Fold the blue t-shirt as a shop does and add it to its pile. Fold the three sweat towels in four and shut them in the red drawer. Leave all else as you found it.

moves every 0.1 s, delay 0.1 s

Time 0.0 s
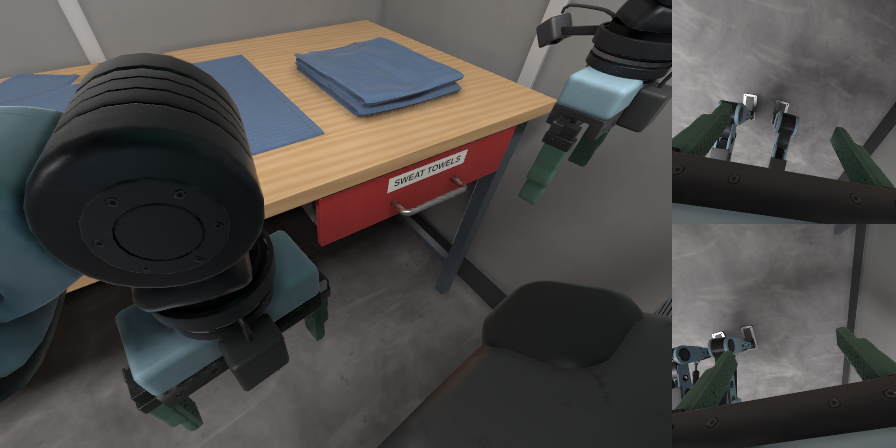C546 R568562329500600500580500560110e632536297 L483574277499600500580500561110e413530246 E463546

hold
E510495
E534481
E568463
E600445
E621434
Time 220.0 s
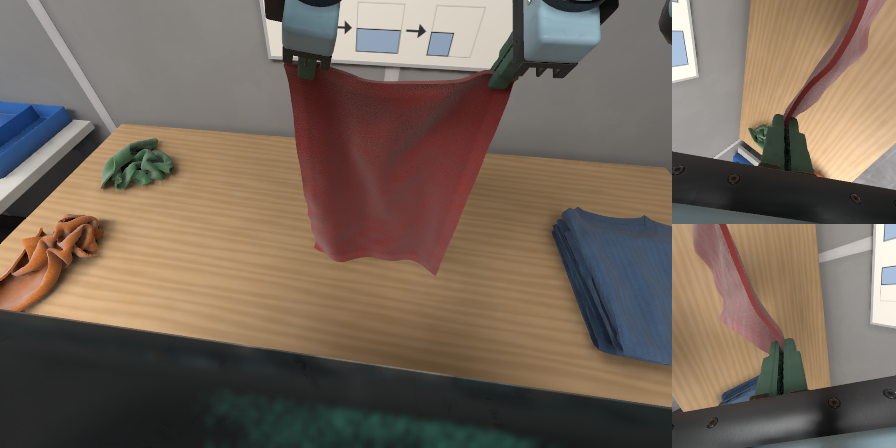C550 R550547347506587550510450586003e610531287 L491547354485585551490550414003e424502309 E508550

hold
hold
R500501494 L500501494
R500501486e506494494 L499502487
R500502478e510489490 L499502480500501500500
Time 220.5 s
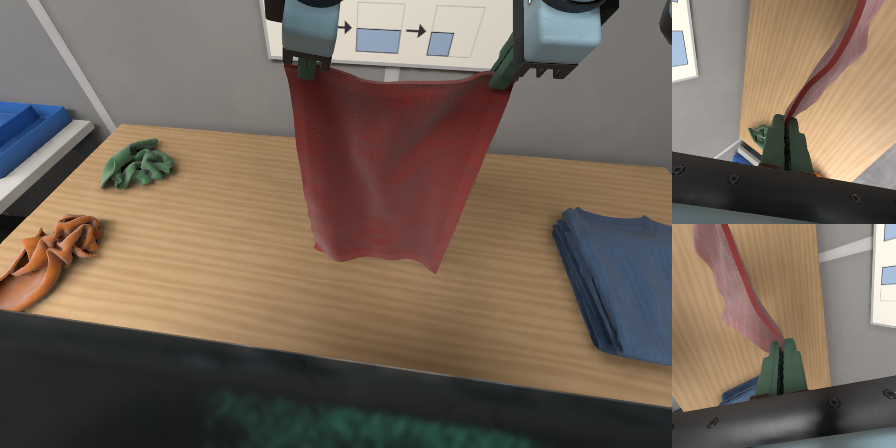C550 R550548344506587550510450586003e611530285 L491547351485585551490550414003e423502308 E508550

R499503472500501500500e510492490 L499502474
R499504470e510494490 L499503472
R500503471e510488487 L498502472500501500500
R500504471e509489488 L498504472
R500503470500501500500 L498504472
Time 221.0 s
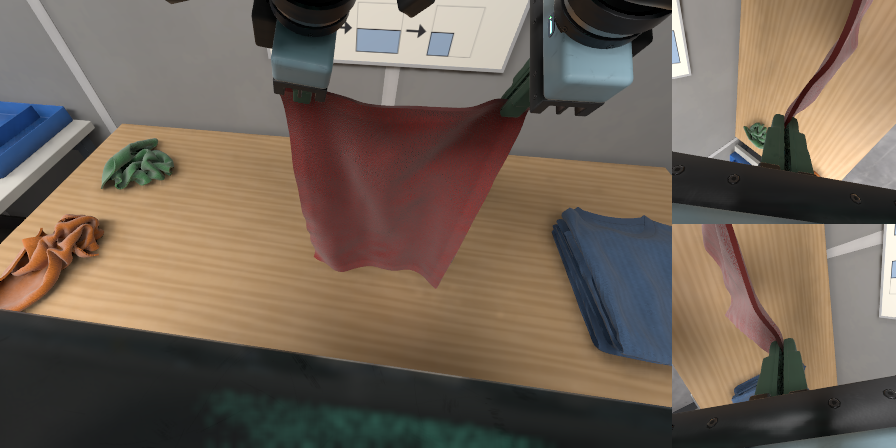C550 R550549331506586550511450586003e617525279 L490549338486584552489550414003e421499306 E508550

R500504470 L499503472
R500503471499501500500e506492491 L499503473500501500500
R499504475e505486489 L499504476
R499505480e504490492 L499505480499501500500
R500508488500500500500 L500508489
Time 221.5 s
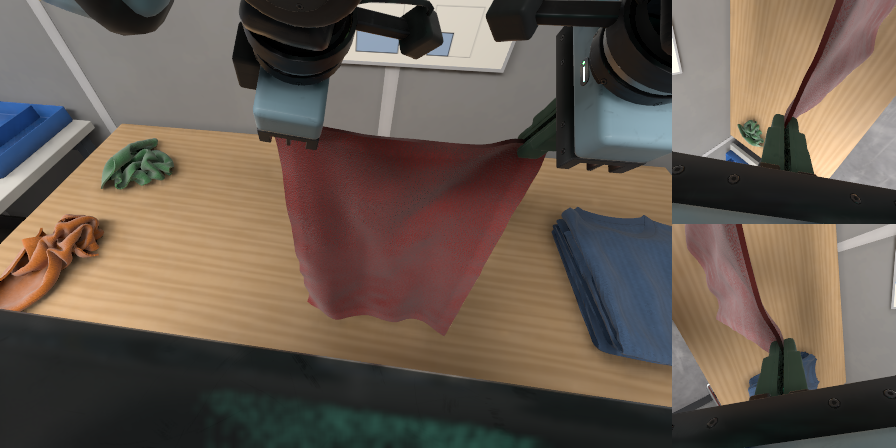C550 R549551316507587550512450586003e620520275 L489551324486584552488551415003e421497305 E508550

R500510498 L500510499
R501512509499500500500 L502513509499500500500
R502516518498500500500 L503516517498500500500e502509506
R503518524497500500500 L503518524497500500500e502511507
R504517527497500501500 L503517527497500501500
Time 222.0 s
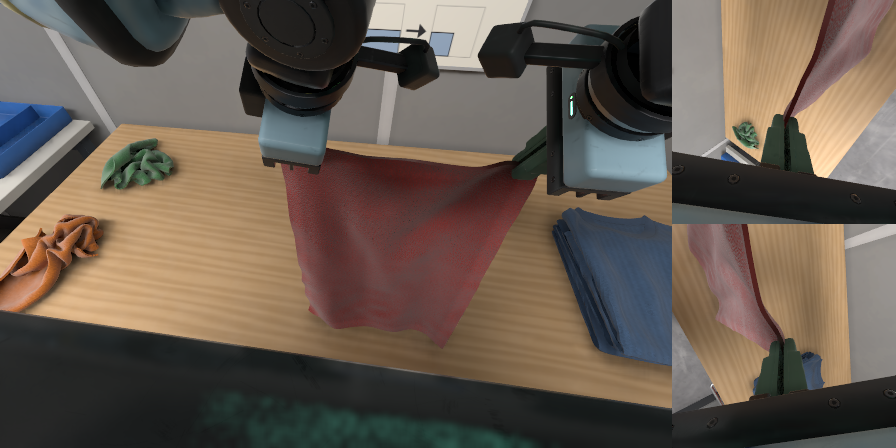C550 R550559320507588547512453587003e620525276 L490558329486586549488547413003e422502308 E508550

R503517529496500501500 L504518529497500501500
R504515530497500500500 L505515530497500500500
R504515530497500500500 L504515530496501500500
R504515529496500501500 L503516529496501500500
R503516528496500501500 L504517528497500500500
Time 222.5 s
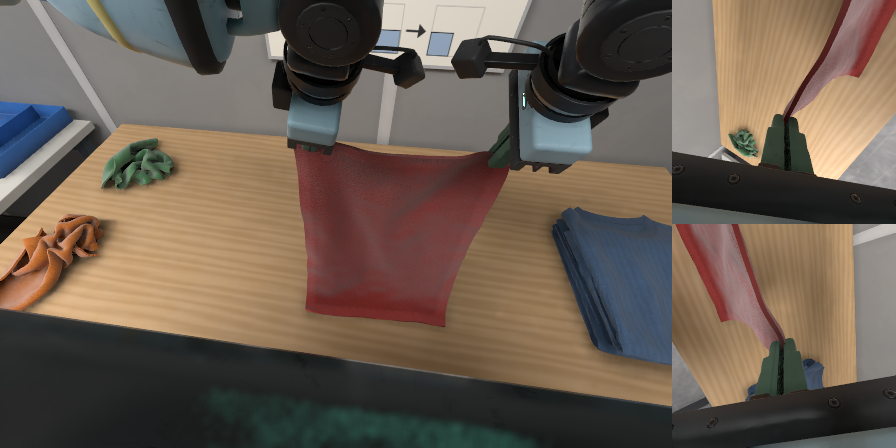C550 R553567335506591541513459590003e618531281 L492567343485589543487541410003e424510313 E508550

R503518528497500501500 L504518528497500501500
R504519528497500500500 L504519528497500501500e511512507
R504519527497500500500 L504519527497500500500
R503520526497500501500 L504520526497500500500
R503521526 L504521526498500500500
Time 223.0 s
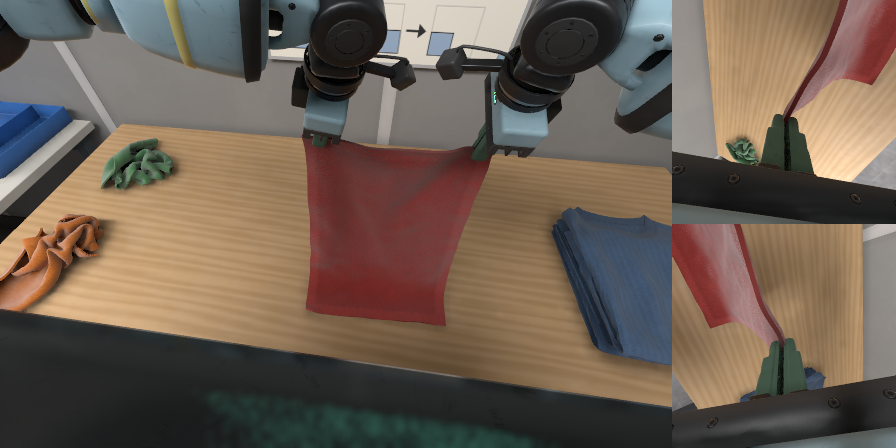C550 R555577350505594535514465593003e613537286 L494577358484592537487535407003e430518317 E508550

R503522525499500500500 L503522525498500500500
R503523524498500500500 L503523524
R503523524 L503524523499500500500
R503524523499500500500 L503524523499500500500
R503524523 L504524523
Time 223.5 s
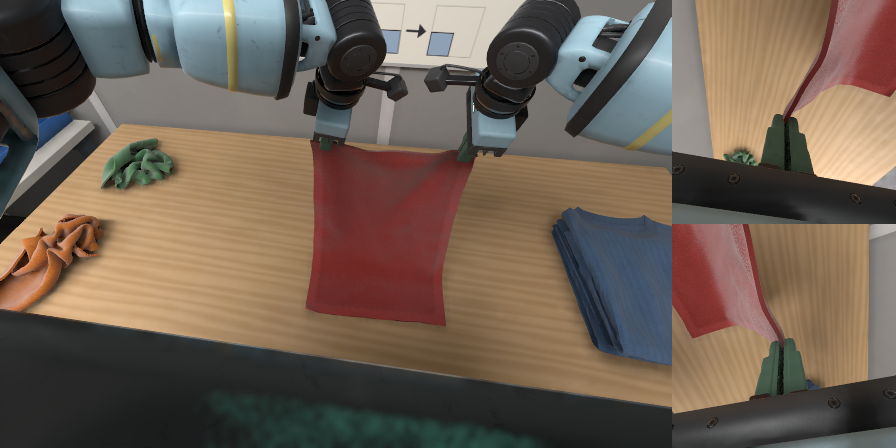C550 R557590363505595532514468594003e607544291 L496589372484593534487532406003e437528320 E508550

R503525524499500501500 L503524524e518516503
R503525524 L503525524500500500500e519517502
R503525523 L504524523e519519502
R503525523 L503526522e521522501
R502524523 L503525523e522523499
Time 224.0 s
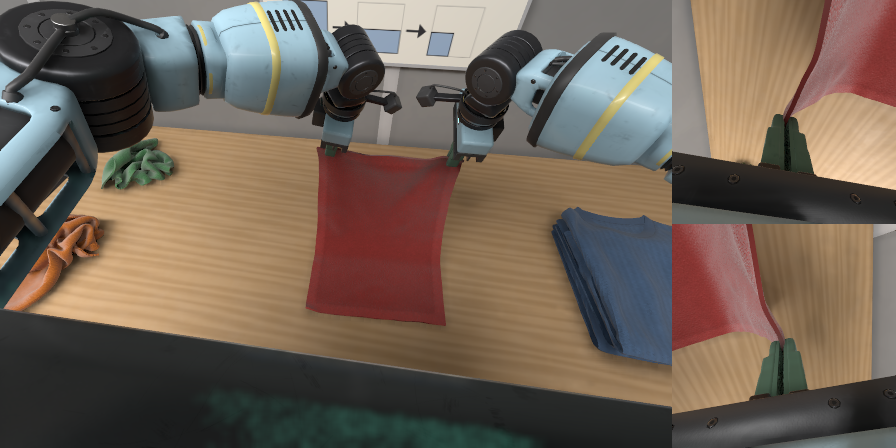C550 R558604376504595530514470594003e598551295 L498603384484593533487531406003e448539321 E508550

R502523523 L503523523e526523497
R503527521 L503526521e529526495
R503521518 L503520518e527523494
R502515513 L502515513e524518493
R500507506 L501507507e515510496
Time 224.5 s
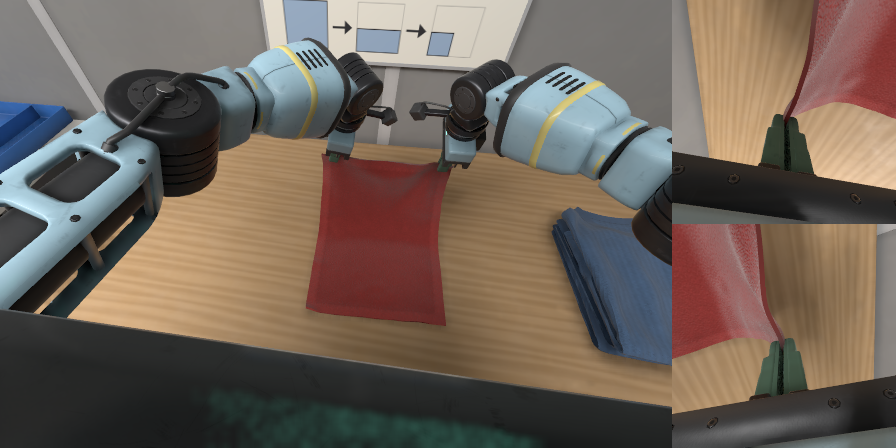C550 R560616387504595530514469594003e587557299 L500615395484593533487531406003e462551318 E508550

hold
L500500499
hold
hold
hold
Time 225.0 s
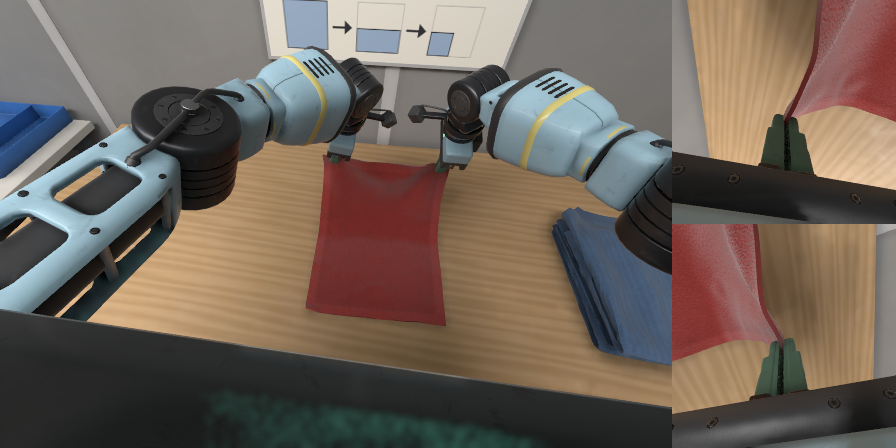C550 R560617388504595531514469594003e586557299 L500616397484593533487531406003e463552318 E508550

hold
hold
hold
hold
hold
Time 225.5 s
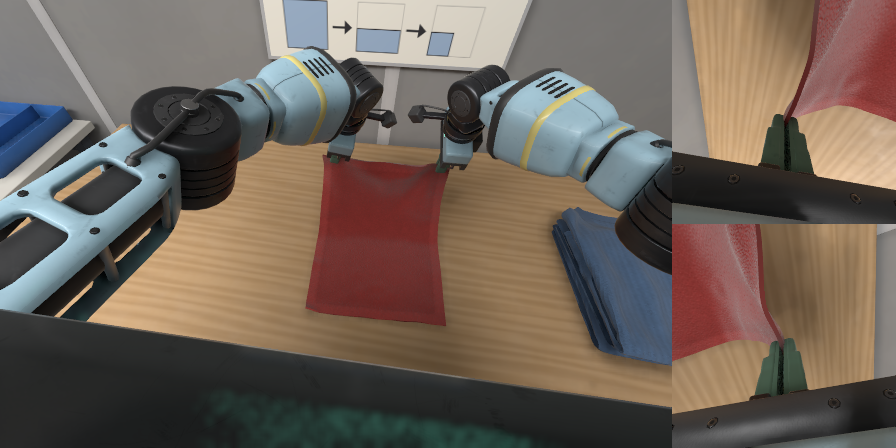C550 R560617388504595531514469594003e586557299 L500616397484593533487531406003e463552318 E508550

hold
hold
hold
R499499494501500500500 L499499494501501500500
R498497486502500500500 L498497486502501500500
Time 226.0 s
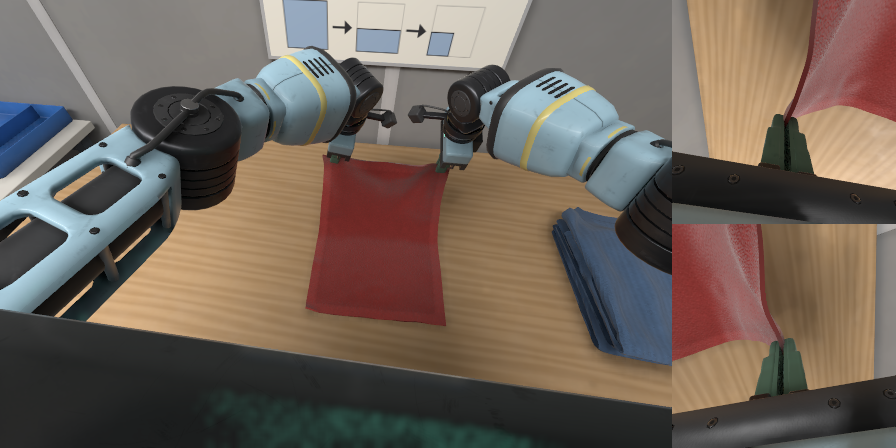C550 R560617387504595531514468594003e588557299 L500616396484593534486532406003e460550319 E508550

R498495479503500499500 L497496479503500500500
R497495474504500499500 L497495474504500499500
R496495471505500500500 L496495471505500499500
R496495469505500500500 L495495469505500499500e473480502
R496496469506500499500 L496497468505500499500
